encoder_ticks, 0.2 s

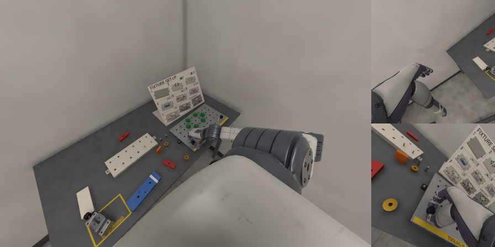R joints -35 54 0 115 24 -37 33, 365 -385 35, 2 2 -100, 100 2 2, 17, tips 16 30 124, 24 62 125, 6 62 125, -10 43 56, -22 42 51. L joints -33 71 82 117 89 -103 9, 332 511 484, 0 0 -100, -100 0 0, 96, tips 15 12 123, 21 -106 124, 4 -106 125, -13 -107 122, -28 -104 102. Torso joints 874. Base. Head -45 50. Camera 105 -55 721, 45 -45 -77, -71 -71 0
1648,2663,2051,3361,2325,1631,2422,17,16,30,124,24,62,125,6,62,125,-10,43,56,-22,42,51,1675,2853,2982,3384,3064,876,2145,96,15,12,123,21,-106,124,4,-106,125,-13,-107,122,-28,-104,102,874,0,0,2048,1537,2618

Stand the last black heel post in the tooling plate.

1649,2661,2049,3359,2323,1632,2421,16,16,29,124,24,63,125,6,63,125,-10,43,56,-22,42,51,1675,2853,2982,3384,3064,876,2145,96,15,12,123,21,-106,124,4,-106,125,-13,-107,122,-28,-104,102,875,0,0,2048,1539,2618
